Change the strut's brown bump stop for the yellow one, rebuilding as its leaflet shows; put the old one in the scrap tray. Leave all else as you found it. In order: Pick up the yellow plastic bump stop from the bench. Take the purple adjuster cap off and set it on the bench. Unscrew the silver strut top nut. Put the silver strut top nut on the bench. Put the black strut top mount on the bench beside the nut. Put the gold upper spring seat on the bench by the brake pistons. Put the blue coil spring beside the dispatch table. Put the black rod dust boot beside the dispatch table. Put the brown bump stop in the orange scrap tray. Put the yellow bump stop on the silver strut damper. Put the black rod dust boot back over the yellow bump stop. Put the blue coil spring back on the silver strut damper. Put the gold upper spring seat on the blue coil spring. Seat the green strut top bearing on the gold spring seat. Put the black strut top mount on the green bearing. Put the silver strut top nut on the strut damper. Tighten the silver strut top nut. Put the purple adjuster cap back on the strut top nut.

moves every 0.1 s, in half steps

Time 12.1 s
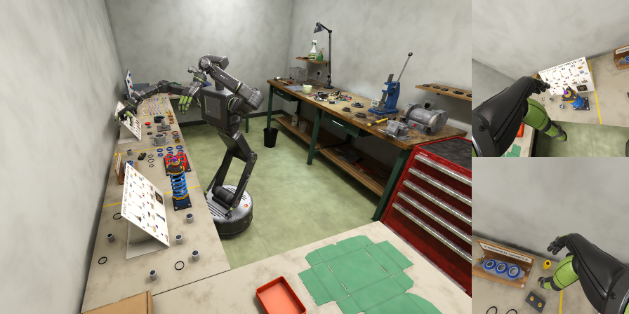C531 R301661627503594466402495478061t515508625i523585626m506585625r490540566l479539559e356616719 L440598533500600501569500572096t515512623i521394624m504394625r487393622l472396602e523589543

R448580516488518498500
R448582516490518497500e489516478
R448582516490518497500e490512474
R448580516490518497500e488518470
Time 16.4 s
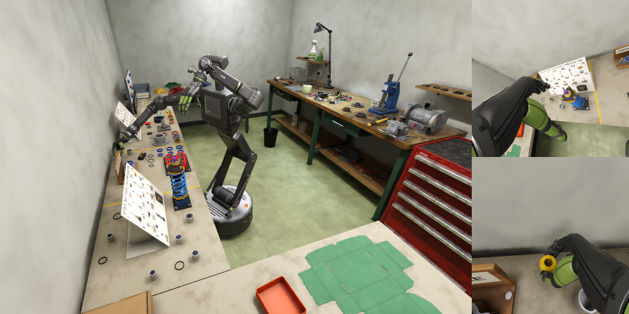C531 R273719627496587451400500509031t516522624i524567625m506568625r490541559l479540554e351640691 L440598533500600501569500572096t515512623i521394624m504394625r487393622l472396602e523589543

R503488501r500501498l500501498
R503470501
R509448501500498500500
R518430502498494501500r499501499l500501499
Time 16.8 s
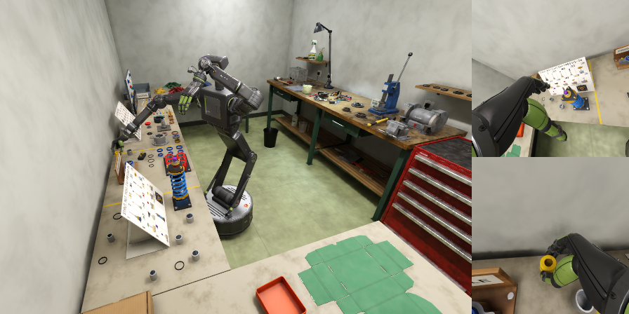C531 R274714628496587451400500508031t516522624i524567625m506568625r490541557l478541552e351636694 L440598533500600501569500572096t515512623i521394624m504394625r487393622l472396602e523589543

R531422503498486501500
R549422504500480500500e502450555
R562426504500476500500
R568426503500472500500
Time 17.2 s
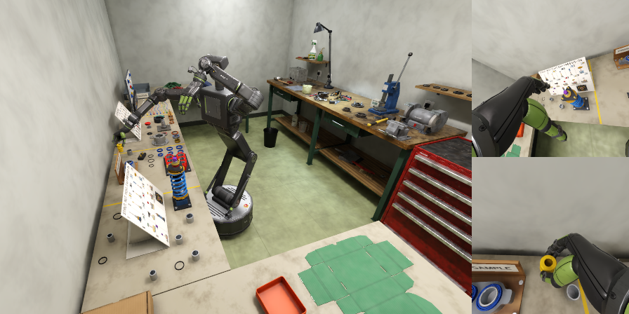C531 R283698628502587450400500495031t516522624i524567625m506568625r490542556l478542551e352626707 L440598533500600501569500572096t515512623i521394624m504394625r487393622l472396602e523589543

R571426504500470500500
R571426504500470500500
R571426504500472500500
R571426504499472498500
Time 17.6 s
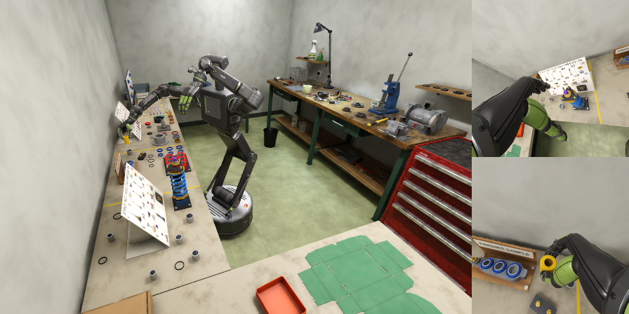C531 R298682629512587452403499474031t516522624i524567625m506568625r490542556l478542551e357621721 L440598533500600501569500572096t515512623i521394624m504394625r487393622l472396602e523589543

R571426504499470498500
R570426503500470500500
R568428503502472499500
R564430505502472499500
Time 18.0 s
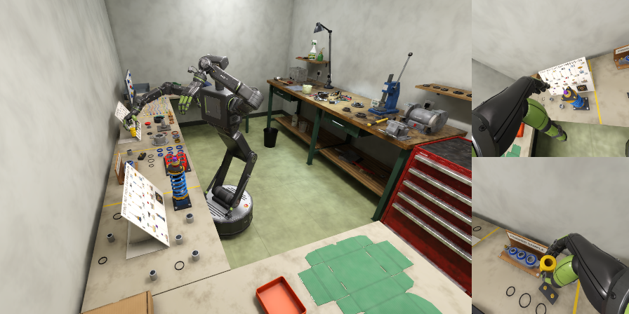C531 R314667631522587456411500455031t516522624i524567625m506568625r490542556l478542551e361621730 L440598533500600501569500572096t515512623i521394624m504394625r487393622l472396602e523589543

R557440503500476500500
R546454501499480498500
R529470502499488498500
R512484502
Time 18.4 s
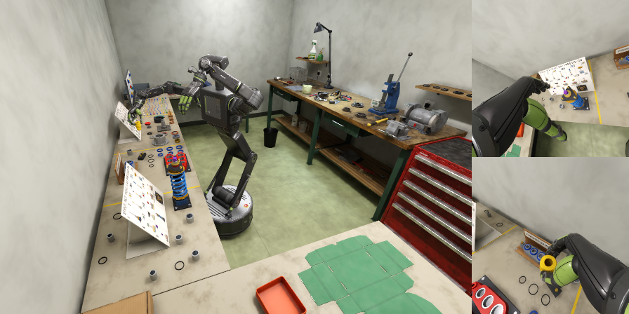C531 R323657631529587459418500442031t516522624i524567625m506568625r490542556l478542551e363621733 L440598533500600501569500572096t515512623i521394624m504394625r487393622l472396602e523589543

R504494500500498500500
hold
hold
B500501499
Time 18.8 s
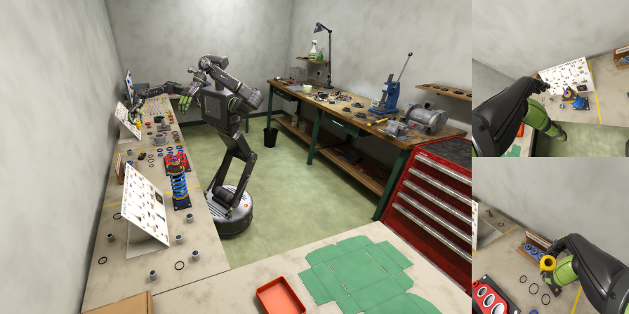C531 R323656631529587460419500442031t516522624i524567625m506568625r490542556l478542551e364621733 L440598533500600501569500572096t515512623i521394624m504394625r487393622l472396602e523589543

B500506498
B500512495
B501519492
R509494494 B501525490
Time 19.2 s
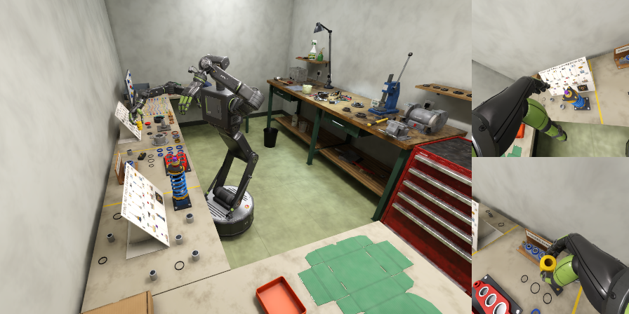C531 R326657631529587459418500443031t516522624i524567625m506568625r490542556l478542551e368620731 L441598531500600500570500571096t515512623i521394624m504394625r487393622l472396602e525590539

B501531488
B502537485
B502541482
B502546480
